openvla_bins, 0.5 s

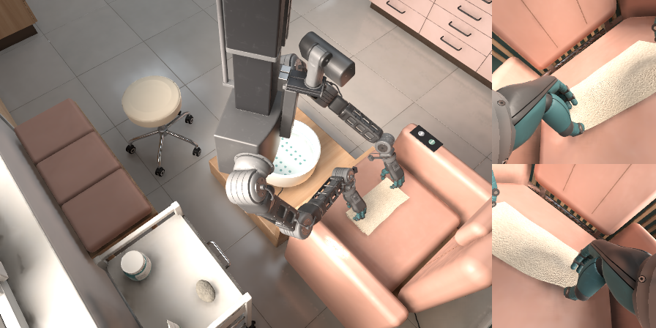R 493 211 1703, 3 52 86, 63 66 -42, 40, tips 15 19 124, 21 74 125, 4 75 125, -13 75 122. L 673 85 1772, 3 51 86, -63 -66 41, 41, tips 15 -19 124, 21 -74 125, 4 -74 126, -13 -75 122. Base. Camera 1796, -1 -49 -87

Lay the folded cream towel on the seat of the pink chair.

126 103 66 128 126 122 109 128 128 128 128 128 128 128 128 128 128 128 128 125 104 66 129 131 129 107 128 128 128 128 128 128 128 128 128 128 128 128 128 128 128
